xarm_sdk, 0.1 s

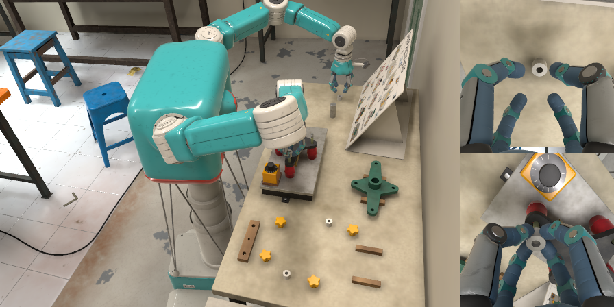R 330 -106 143, -4 -3 -100, 24 97 -4, 13, tips 0 -14 123, 13 0 123, 0 13 123, -15 0 123. L 529 374 56, -1 0 -100, 56 -83 -1, 38, tips 0 26 123, 26 0 123, 0 -26 123, -26 0 123. Base. Camera 361 -1049 983, -17 74 -66, 99 11 -13
right.set_servo_cartesian([329.5, -105.5, 143.0, -177.8, -1.7, 165.8])
right.set_gripper_position(90)
right.move_thumb(0.0, -13.9, 122.7)
right.move_index(12.5, 0.0, 122.9)
right.move_middle(0.0, 12.8, 122.7)
right.move_ring(-14.9, 0.0, 122.9)
left.set_servo_cartesian([529.4, 374.2, 56.3, -179.5, 0.4, 34.3])
left.set_gripper_position(259)
left.move_thumb(0.0, 26.0, 123.2)
left.move_index(25.9, 0.0, 122.8)
left.move_middle(0.0, -25.9, 122.8)
left.move_ring(-25.6, 0.0, 122.9)
base.move(0.0, 0.0, 0.0)

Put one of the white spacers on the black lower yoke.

right.set_servo_cartesian([328.7, -105.9, 124.6, -179.7, 0.0, 165.8])
right.set_gripper_position(0)
right.move_thumb(0.0, -3.7, 117.6)
right.move_index(1.4, 1.0, 117.8)
right.move_middle(-1.0, -2.9, 113.9)
right.move_ring(-6.1, 1.0, 119.3)
left.set_servo_cartesian([529.7, 374.3, 56.0, -179.5, 0.4, 34.3])
left.set_gripper_position(263)
left.move_thumb(0.0, 26.1, 123.2)
left.move_index(25.7, 0.0, 123.1)
left.move_middle(0.0, -25.7, 123.2)
left.move_ring(-26.0, 0.0, 123.0)
